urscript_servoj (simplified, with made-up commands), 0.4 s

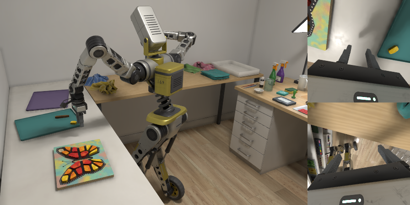R joints -8 110 27 121 -64 95 -142, 321 -338 257, 0 0 -100, 0 -100 0, 110. L joints 5 132 -52 127 112 -35 71, 214 465 72, -1 0 -100, 93 -37 -1, 44. Torso joints 393. Base. Camera -872 1253 750, 54 -74 -39, -80 -60 1
right: servoj([-0.1369, 1.9218, 0.4642, 2.1042, -1.1113, 1.6510, -2.4814])
right: rq_move(0)
left: servoj([0.0868, 2.3059, -0.9100, 2.2173, 1.9611, -0.6079, 1.2317])
left: rq_move(153)
set_torso([0.393])
set_base([0.000, 0.000, 0.0000])

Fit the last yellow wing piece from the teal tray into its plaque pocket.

right: servoj([-0.1368, 1.9187, 0.4623, 2.1064, -1.1139, 1.6503, -2.4807])
left: servoj([-0.2076, 2.0904, -0.3867, 2.0601, 1.8357, -0.8186, 1.0910])
set_torso([0.394])
